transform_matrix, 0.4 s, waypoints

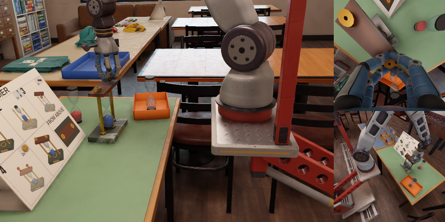R 735 -200 985, 0 0 -100, 74 -67 0, 0, tips 19 -5 147, 18 7 146, -18 7 146, -18 -5 146. Base. Camera 369 939 1337, 12 -91 -39, -99 -12 -3
matrix: 0.668 0.744 -0.001 0.735 0.744 -0.668 0.000 -0.200 -0.001 -0.001 -1.000 0.985; gripper: 0.000; thumb: 0.019 -0.005 0.147; index: 0.018 0.007 0.146; middle: -0.018 0.007 0.146; ring: -0.018 -0.005 0.146
base: 0.000 0.000 0.000

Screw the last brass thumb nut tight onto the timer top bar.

matrix: 0.988 -0.157 0.000 0.735 -0.157 -0.988 -0.001 -0.200 0.000 0.001 -1.000 0.986; thumb: 0.019 0.002 0.144; index: 0.018 -0.001 0.142; middle: -0.018 0.000 0.143; ring: -0.018 0.001 0.143
